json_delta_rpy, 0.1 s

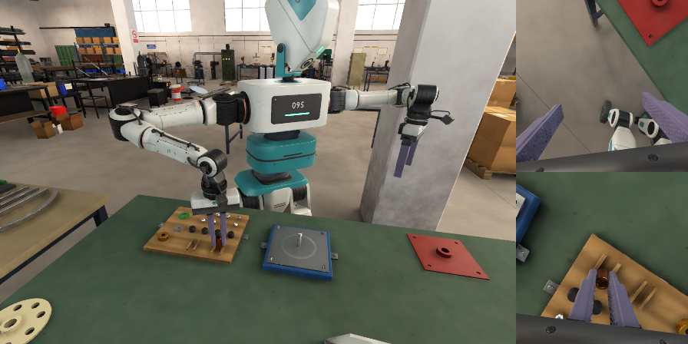R 319 -356 26, 0 0 -100, -18 -98 0, 18. L 361 340 166, 0 0 -100, 43 -91 -1, 128. Base. Camera 901 -481 539, -83 36 -43, 40 92 1

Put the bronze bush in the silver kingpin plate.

{"right": {"position": {"x": 0.0, "y": 0.0, "z": 3.9}, "grip": 0.11}}
